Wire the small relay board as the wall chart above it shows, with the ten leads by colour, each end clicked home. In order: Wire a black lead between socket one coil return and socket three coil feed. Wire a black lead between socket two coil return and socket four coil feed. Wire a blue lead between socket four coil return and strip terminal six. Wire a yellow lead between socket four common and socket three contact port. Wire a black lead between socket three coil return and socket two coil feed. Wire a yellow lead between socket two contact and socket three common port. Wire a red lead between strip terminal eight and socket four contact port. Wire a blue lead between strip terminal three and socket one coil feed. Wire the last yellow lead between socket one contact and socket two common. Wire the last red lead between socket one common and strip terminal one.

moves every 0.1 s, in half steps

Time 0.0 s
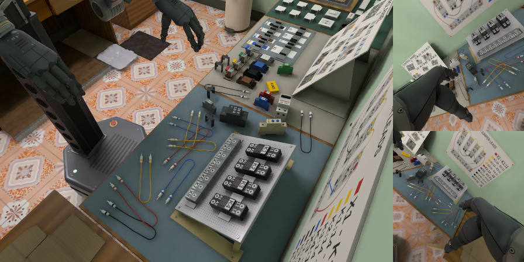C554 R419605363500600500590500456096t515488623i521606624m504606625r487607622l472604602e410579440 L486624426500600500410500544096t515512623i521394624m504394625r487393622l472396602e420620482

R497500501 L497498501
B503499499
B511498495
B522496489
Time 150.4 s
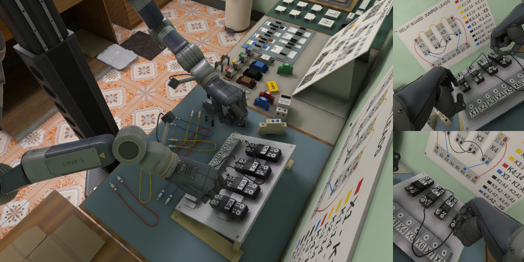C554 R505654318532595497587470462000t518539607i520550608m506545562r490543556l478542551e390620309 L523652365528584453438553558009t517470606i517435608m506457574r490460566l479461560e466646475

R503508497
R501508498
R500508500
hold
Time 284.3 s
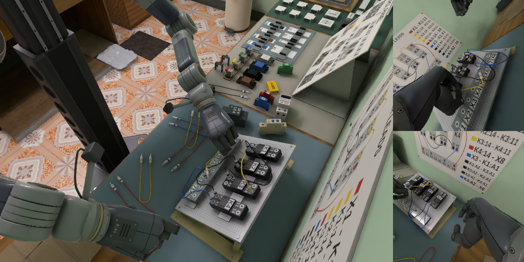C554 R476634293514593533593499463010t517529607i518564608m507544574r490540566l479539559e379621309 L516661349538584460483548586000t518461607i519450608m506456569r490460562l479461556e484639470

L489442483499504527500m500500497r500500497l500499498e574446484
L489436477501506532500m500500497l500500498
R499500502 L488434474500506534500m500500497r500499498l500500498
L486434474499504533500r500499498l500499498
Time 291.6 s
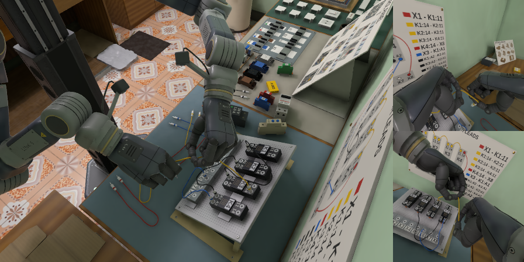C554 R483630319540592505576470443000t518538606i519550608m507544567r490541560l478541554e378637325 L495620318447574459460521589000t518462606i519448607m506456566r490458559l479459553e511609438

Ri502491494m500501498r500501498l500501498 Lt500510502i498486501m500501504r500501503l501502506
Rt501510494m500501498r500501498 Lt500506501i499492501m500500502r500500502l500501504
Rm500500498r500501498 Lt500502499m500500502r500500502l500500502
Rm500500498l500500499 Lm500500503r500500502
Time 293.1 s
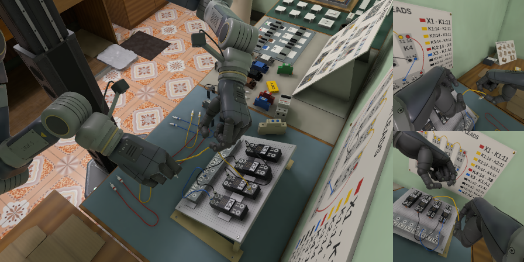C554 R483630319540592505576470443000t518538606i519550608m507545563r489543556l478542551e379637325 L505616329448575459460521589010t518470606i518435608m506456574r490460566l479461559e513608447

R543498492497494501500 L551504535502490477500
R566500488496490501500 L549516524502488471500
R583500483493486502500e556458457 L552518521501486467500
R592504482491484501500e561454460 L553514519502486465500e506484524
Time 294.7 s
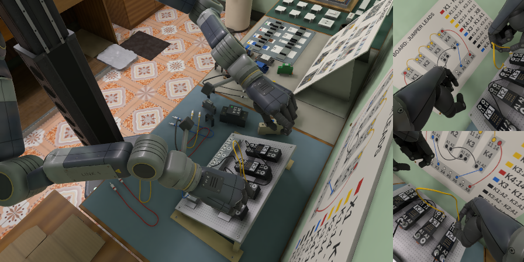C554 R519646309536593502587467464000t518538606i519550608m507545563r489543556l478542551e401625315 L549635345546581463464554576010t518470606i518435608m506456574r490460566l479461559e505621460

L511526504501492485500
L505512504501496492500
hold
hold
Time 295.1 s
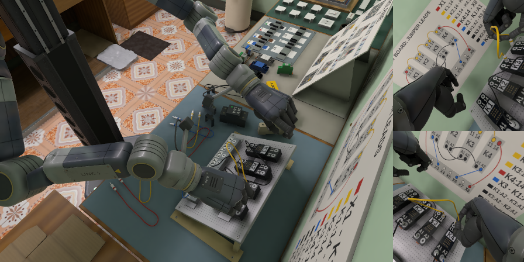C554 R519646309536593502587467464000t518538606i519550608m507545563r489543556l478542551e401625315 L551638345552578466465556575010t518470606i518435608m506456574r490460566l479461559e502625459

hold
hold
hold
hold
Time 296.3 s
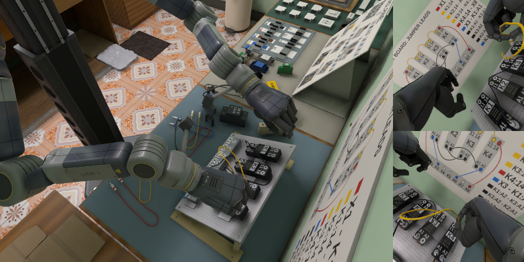C554 R519646309536593502587467464000t518538606i519550608m507545563r489543556l478542551e401625315 L551638345552578466465556575010t518470606i518435608m506456574r490460566l479461559e502625459

hold
hold
hold
hold
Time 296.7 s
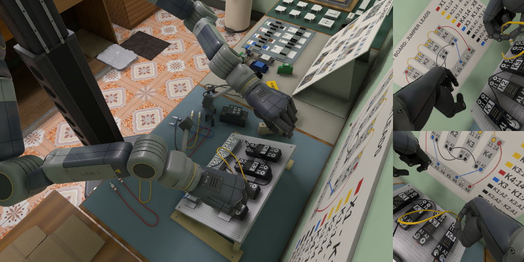C554 R519646309536593502587467464000t518538606i519550608m507545563r489543556l478542551e401625315 L551638345552578466465556575010t518470606i518435608m506456574r490460566l479461559e502625459

hold
hold
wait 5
R500504500498502506500
R500506500495506509500
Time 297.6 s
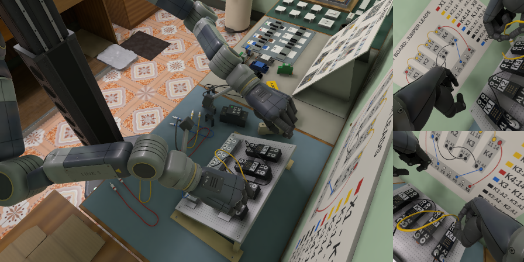C554 R519646309535594501588468464000t518538606i519550608m507545563r489543556l478542551e401625315 L551638345552578466465556575010t518470606i518435608m506456574r490460566l479461559e502625459

R500504500495504507500
hold
hold
hold
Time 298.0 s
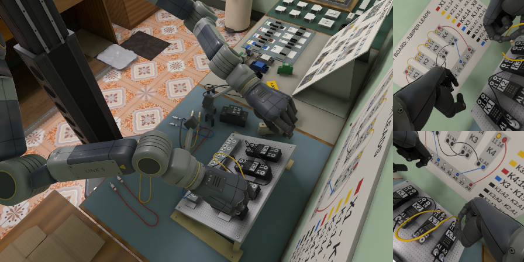C554 R519647308532595499588470463000t518538606i519550608m507545563r489543556l478542551e403624315 L551638345552578466465556575010t518470606i518435608m506456574r490460566l479461559e502625459

hold
R497498501
hold
R497502501
R500506500
R501510498
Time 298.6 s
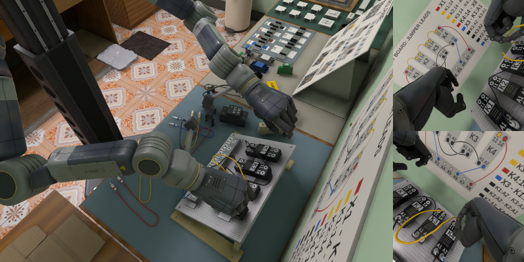C554 R519648308532595499588470463000t518538606i519550608m507545563r489543556l478542551e403624315 L551638345552578466465556575010t518470606i518435608m506456574r490460566l479461559e502625459

R500508500
R500508500t500507497i501494496l501500500
Rt500504498i501496498m500500502r500499502l501499501
Rm500499503r500499503l501499502
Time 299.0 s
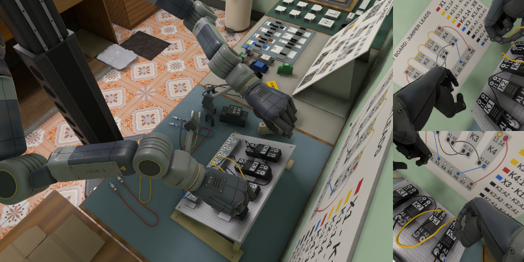C554 R519648308532595499588470463000t518538606i520550607m507545564r490542557l478541552e403625316 L551638345552578466465556575010t518470606i518435608m506456574r490460566l479461559e502625459

Rm500499504r500499504l501499503
Rm500499503
hold
Rm500500502r500499501l500500501
R499510497r500499502l500499501
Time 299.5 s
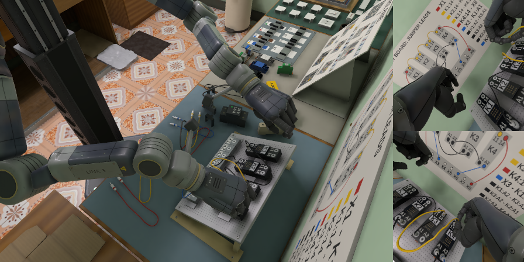C554 R520648308532595499588470463000t518537606i520550607m507544568r490542560l478540554e403625316 L551638345552578466465556575010t518470606i518435608m506456574r490460566l479461559e502625459

R501514496m499500502l500499502
R501518496
R502522494l501500501
R505524493m500500501
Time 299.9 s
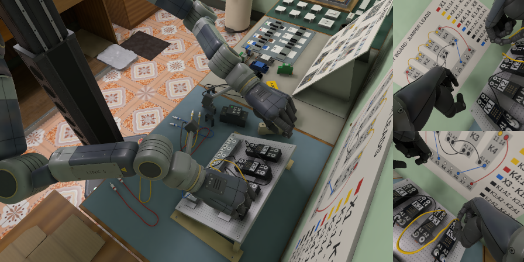C554 R520649308533594499588469463000t518537605i520550606m506544569r490541562l478539556e403625316 L551638346552578466465556575010t518470606i518435608m506456574r490460566l479461559e502625459

R503526492
R503526492
R503526491
R504526495
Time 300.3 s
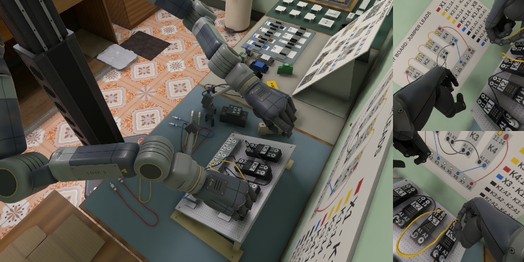C554 R520649307533594499587469463000t518537604i520550606m506544570r490541562l479540556e404624316 L550638346552578466465556575010t518470606i518435608m506456574r490460566l479461559e502625459

R503526499
R498528499
R494526498
R497520497
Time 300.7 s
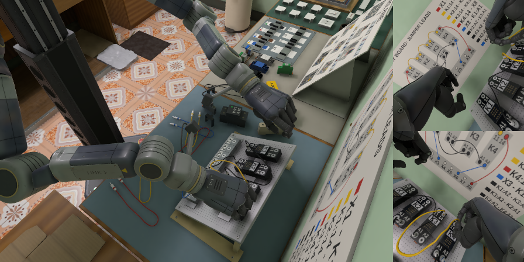C554 R520649308533594499588469463000t518537604i520550606m506544570r490541562l479540556e403625316 L551638346552578466465556575010t518470606i518435608m506456574r490460566l479461559e502625459

R499514496e501496496
hold
R501514496
hold
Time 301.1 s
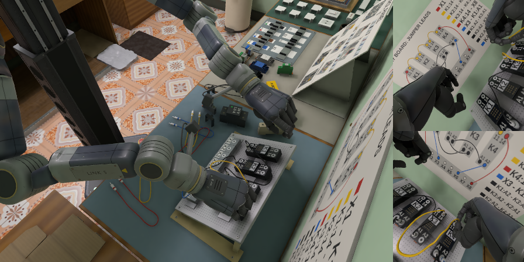C554 R520649307533595499588469463000t518537605i520550606m506544570r490541562l479540556e403624315 L551638345552578466465556575010t518470606i518435608m506456574r490460566l479461559e502625459

hold
R499516496
R499518496
R500522494
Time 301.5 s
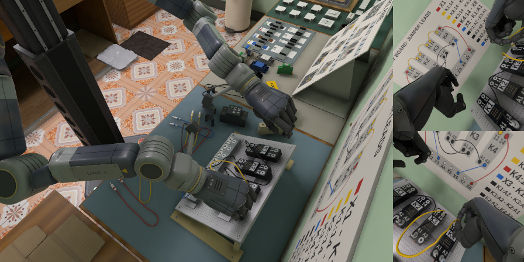C554 R520649307533594499588469463000t518536605i520549606m506544570r490541562l479540556e403624315 L551638346552578466465556575010t518470606i518435608m506456574r490460566l479461559e502625459

R502528494
R503532492t500507499i500496499
R503536492t501509498i500496500m500500499
R503540491t501510497i500495500r500500499l500500499
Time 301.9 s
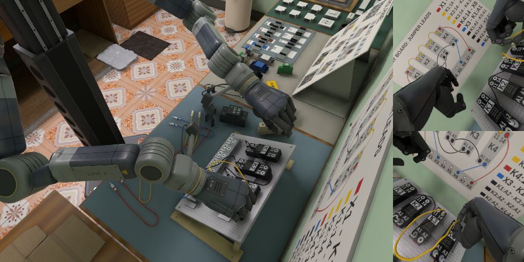C554 R521650307533594499587469463000t517534607i520547603m506544570r490541562l479540556e404624316 L550638346553578466465556575010t518470606i518435608m506456574r490460566l479461559e502625459

R505542491
R505540493
R501542492
R502544490t501512495i500496501m500500499l501501499
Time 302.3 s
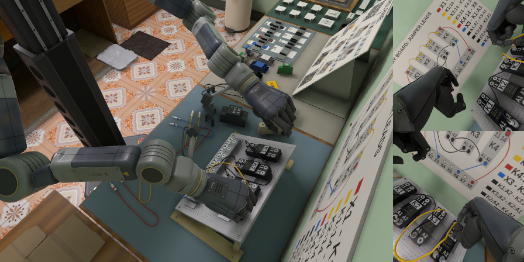C554 R521651307534594499587468463000t517534607i520548602m506544569r490541561l478540555e404625316 L550638346553578466465556575010t518470606i518435608m506456574r490460566l479461559e502625459

R502542488 L504504495500500500500
R503542491t501513494i500495501m500500498r500501499
R503540497t502511495i499498504
R501540498t502508497i499500506m500501500
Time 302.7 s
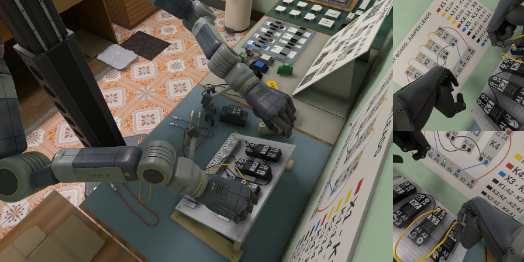C554 R521652306534594499587468463000t516534607i521546599m506544567r490542560l479540554e404625316 L550638346553578466466557575010t518470606i518435608m506456574r490460566l479461559e502625459

R497538497m500500502r500500501l500499501
R497534497
R497528497
R496520499
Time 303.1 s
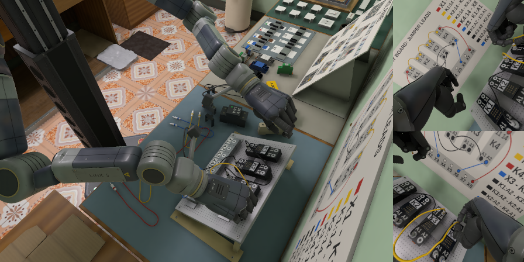C554 R521652306533594499588469463000t516534607i521547600m506543569r490541561l478539555e404625316 L551638346553578466465556575010t518470606i518435608m506456574r490460566l479461559e502625459

R496514499
R497510501
R497504501t502509496r500499501l501500501
Rt502510496i499499504
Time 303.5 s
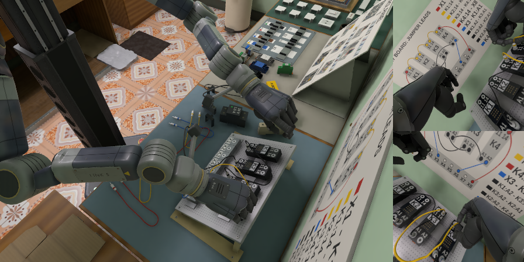C554 R521651306532595499588470463000t516534608i521546602m506543569r490541562l479539556e404625316 L551638345553578466465556575010t518470606i518435608m506456574r490460566l479461559e502626459

Rt503511495i500499503r500499500
Rt503512494i500498502r500500499l500501499
hold
Rt503513493i500496501m500500499r500501499
hold
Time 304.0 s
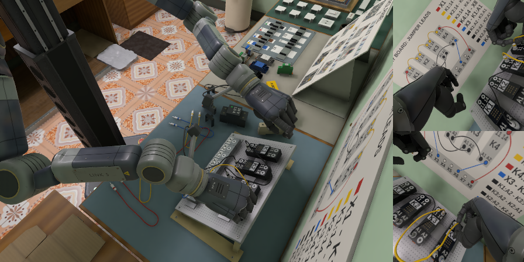C554 R521651306532595499588470463000t515534609i521546603m506544569r490541561l479540555e404625316 L551638345553578466465556575010t518470606i518435608m506456574r490460566l479461559e502626459

Rt503515492i500495500m500500498r500501499l500500499
hold
R497506501t504516491i501494499r500500498
R497500503
R495494502t504517490i501494498m500501499l500500499
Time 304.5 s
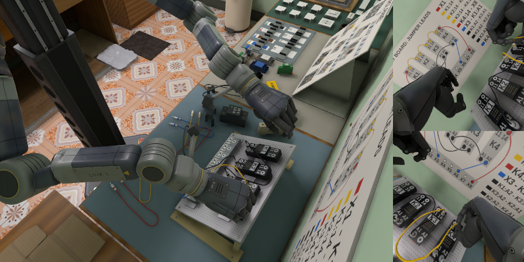C554 R521651307532595499588470463000t516535609i521545603m506544567r490541559l478540554e404625316 L551638345553578466465556575010t518470606i518435608m506456574r490460566l479461559e502626459

R497494503t503511493i500500501m500500501r500500501l501500501
R497494503t502502497i498510503m500501503r500499504l501499503
Rt502495499i497517505m500501504l501498503
R497496501t502493499i497517504m500500506l500498503
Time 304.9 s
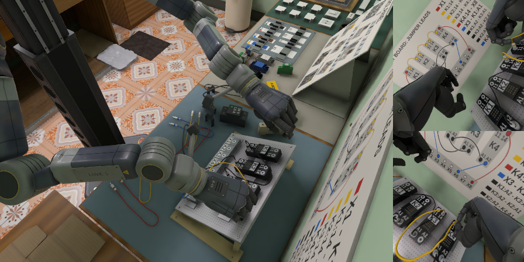C554 R520650307532595499588470463000t517536607i519554606m506544570r490541562l479539557e403625316 L551638345553578466465556575010t518470606i518435608m506456574r490460566l479461559e502626459

Rt501492500m500499504r500500502l500500502
Rt500497499i499504500m500499503r500500502l500500502
Rt500500499r500500502
R496496499t500500499r500500502l500500501
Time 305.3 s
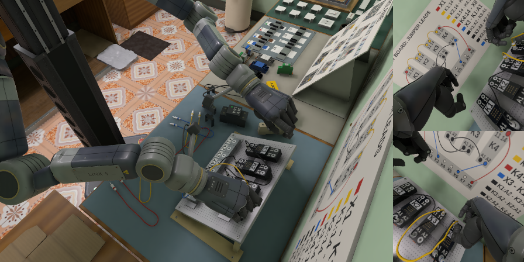C554 R521650307532595499588470463009t517530607i518564608m506543574r490540565l479538559e404625316 L551638345552578466465556575010t518470606i518435608m506456574r490460566l479461559e502626459

R486486491e493490491
R477476481e486488484
R471466479e482488485
R466456483e480488484
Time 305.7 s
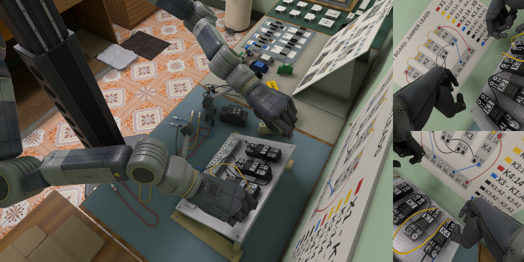C554 R517646303532595499588470463009t517529606i518564608m506543574r490540566l478539559e400623313 L551638345552578466465556575010t518470606i518435608m506456574r490460566l479461559e502626459

R458440487e475486482
R451430489e473484480
R450428491e473480480
R455436494e477480481
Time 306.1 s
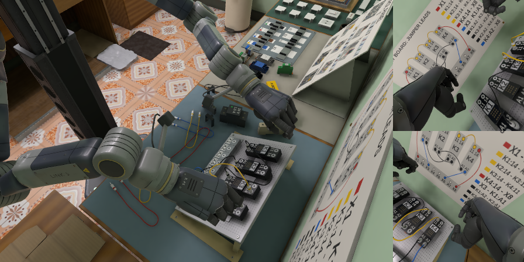C554 R507632300532595499588470463009t517529606i518564608m506543574r490540566l478539559e394620309 L551638345552578466465556575010t518470606i518435608m506456574r490460566l479461559e502626459

R465450496
R475466497
R488482498
hold
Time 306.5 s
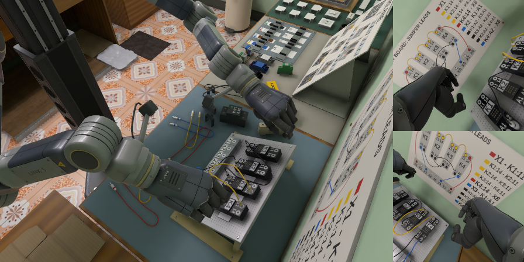C554 R502624299532595499588470463009t517529606i518564608m506543574r490540566l478539559e391617307 L551638345552578466465556575010t518470606i518435608m506456574r490460566l479461559e502626459

hold
hold
R501504520497496501500t500501500 L493496519501500504500e507490515
R505510538496488501500t501504499i501496498r500500499 L488492540502500511500e509484535
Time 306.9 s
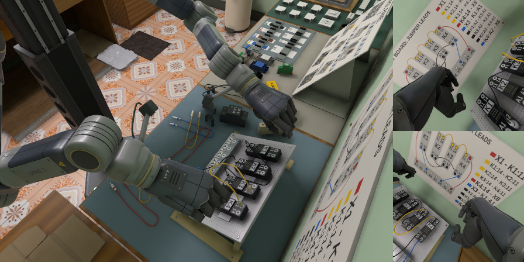C554 R502624300531595499588470464009t517529606i518564608m506543574r490540566l478539559e391617307 L550638346552579466465556575010t518470606i518435608m506456574r490460566l479461559e502625461

R510520561493480502500t500502500i500499500r499500500 L481488563502500518500e506480555
R514526579490474503500t501505498i501495498m500500499r500500499l501501499 L477486581503500522500e505474570
R517530595490468503500t500499501i500501501m500500501r500500501l501500500 L476486591505500527500
R517532600490466503500 L474486595504500529500
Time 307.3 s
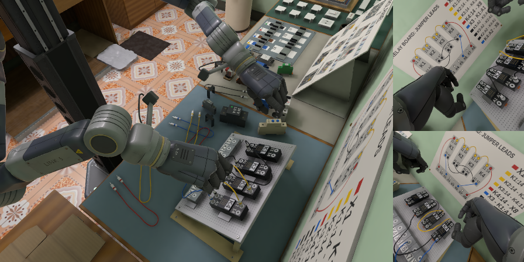C554 R505630316530595498594470483004t518533605i518561607m506543573r490540565l479539559e394620309 L546636362539586468456548576010t518470606i518435608m506456574r490460566l479461559e502620475

R517532600489466502500m500500501l500500501e525502507 L472484594504500529500
R517532600489466502500 L472484594506500530500
R517532600489466502500 L472486594506500530500
R517532600490466505500 L472486594506500530500
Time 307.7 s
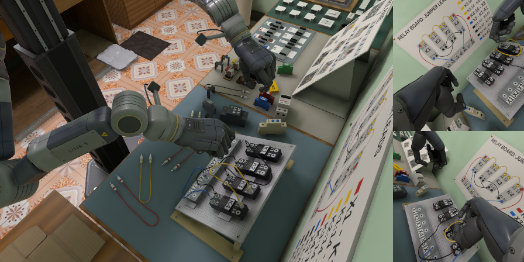C554 R509637338529596498595472510007t518531606i518563608m506543575r490540566l479539560e400621311 L539633383519594471447535577010t518470606i518435608m506456574r490460566l479461559e498613493

R517532600490466505500 L472484594504500529500e467458573
R517532600490466503500 L472484594504500529500
R517532600489466502500e550488514 L472486596506500530500
R518534598489466502500e556484516 L472486594506500530500
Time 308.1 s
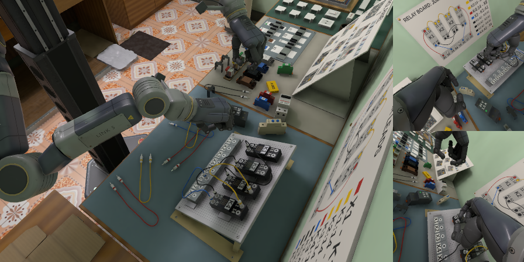C554 R513644360526596496590477536007t518531606i518563608m506543575r490540566l479539560e410619314 L533631403499597474440520578010t518470606i518435608m506456574r490460566l479461559e489605508

R518532598490466503500e558486523 L473486592504500529500
R515532599490466503500e559488530 L474486590504500529500
R515532599489466502500e562486535 L478486579504500525500
R516532597489466502500e564484540 L483488564503500520500
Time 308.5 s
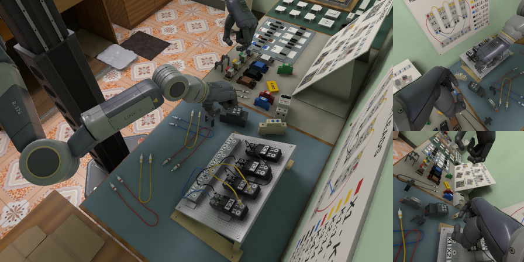C554 R517652382525597495578483560007t518531606i518563608m506543575r490540566l479539560e424616321 L526628422479595476438506578010t518470606i518435608m506456574r490460566l479461559e478602517

R516532597490466503500e563484548 L486492544503500514500
R516532597490466503500e562484557 L491494524501500509500
R515530599490466503500e562482565 L496498511
R515532599490466503500e559484572
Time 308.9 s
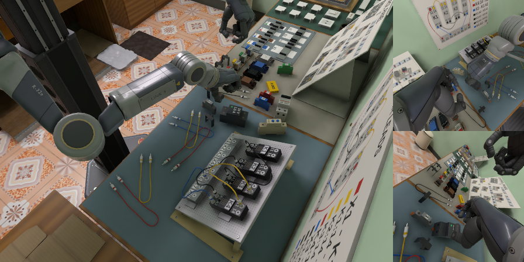C554 R521659403523597493560491579007t518531606i518563608m506543575r490540566l479539560e437612333 L525627429472593477437501578010t518470606i518435608m506456574r490460566l479461559e475601519

R517530595491468501500e554486581
R514528590491470501500e544488584 L496498499
R510520572493476502500
R505516551496482501500
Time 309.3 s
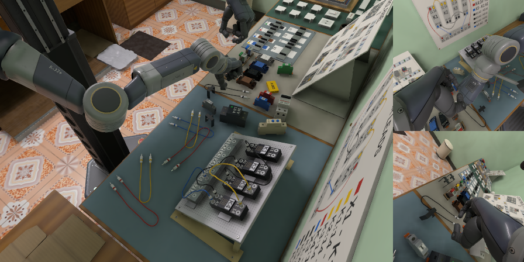C554 R525666423523597492541498591007t518531606i518563608m506543575r490540566l479539560e447609350 L525627429472593477437500578010t518470606i518435608m506456574r490460566l479461559e475601519

R503510533496488499500
R501506522498492499500
R500502511
hold
